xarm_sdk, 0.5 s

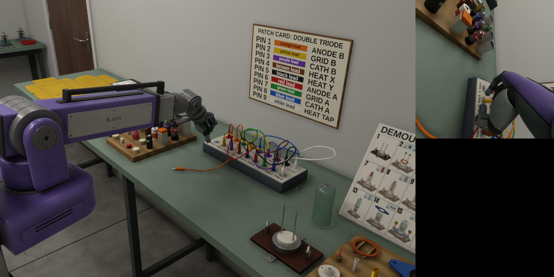R 702 -11 93, 28 -36 -89, 73 68 -5, 7, tips 18 29 104, 18 67 106, 6 36 86, -8 31 79, -18 33 71. Base. Camera -298 -803 708, 70 56 -43, 63 -78 1
arm.set_servo_cartesian([702.0, -11.3, 92.9, -177.1, 26.9, 134.3])
arm.set_gripper_position(67)
arm.move_thumb(17.6, 28.9, 103.8)
arm.move_index(17.9, 66.8, 105.5)
arm.move_middle(6.1, 35.8, 86.1)
arm.move_ring(-8.4, 31.5, 78.6)
arm.move_little(-18.0, 32.5, 70.6)
base.move(0.0, 0.0, 0.0)

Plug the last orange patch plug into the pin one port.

arm.set_servo_cartesian([635.8, -18.9, 74.3, -176.1, -5.2, 129.1])
arm.set_gripper_position(65)
arm.move_thumb(17.3, 28.4, 104.1)
arm.move_index(17.9, 66.5, 105.5)
arm.move_middle(5.9, 35.6, 85.8)
arm.move_ring(-8.6, 31.4, 77.5)
arm.move_little(-17.4, 32.8, 71.0)
